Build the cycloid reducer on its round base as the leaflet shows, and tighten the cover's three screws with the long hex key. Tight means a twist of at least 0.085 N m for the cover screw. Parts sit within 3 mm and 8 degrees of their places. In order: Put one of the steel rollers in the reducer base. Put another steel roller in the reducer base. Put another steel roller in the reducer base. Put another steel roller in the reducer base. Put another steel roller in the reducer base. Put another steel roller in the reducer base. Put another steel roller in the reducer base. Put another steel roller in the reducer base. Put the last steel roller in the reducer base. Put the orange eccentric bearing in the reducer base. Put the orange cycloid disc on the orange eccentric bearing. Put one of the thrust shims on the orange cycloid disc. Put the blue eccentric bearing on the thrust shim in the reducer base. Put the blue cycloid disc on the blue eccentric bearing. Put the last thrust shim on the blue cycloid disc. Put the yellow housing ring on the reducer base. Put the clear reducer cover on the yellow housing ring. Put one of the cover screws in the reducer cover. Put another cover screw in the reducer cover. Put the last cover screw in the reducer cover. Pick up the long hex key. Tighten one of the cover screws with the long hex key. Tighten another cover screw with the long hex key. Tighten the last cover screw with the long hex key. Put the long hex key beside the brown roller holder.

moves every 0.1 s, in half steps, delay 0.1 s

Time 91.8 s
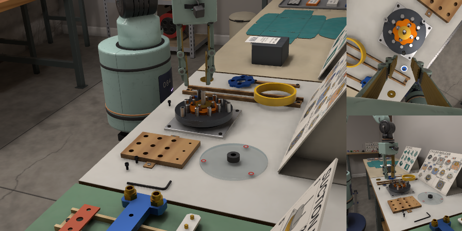C525 R511622575500600498400500505049e486445645

R494560553503526500500
R497552527503518500500
R499532510
hold
hold
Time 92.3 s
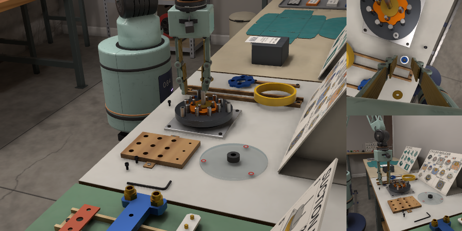C525 R510635587500600499403500526049e489447641

hold
R500512497503502500500
R500522497503504500500
R500526497
R499518501500502500460
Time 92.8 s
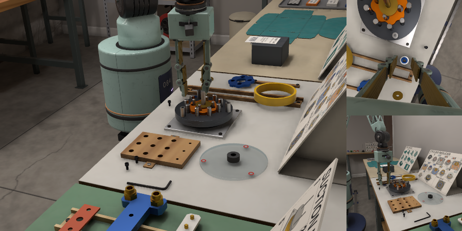C525 R510637586500600501404500527049e490449638

R499510501499502499460
R500504500499500499460
R500498500500500500460
hold
hold
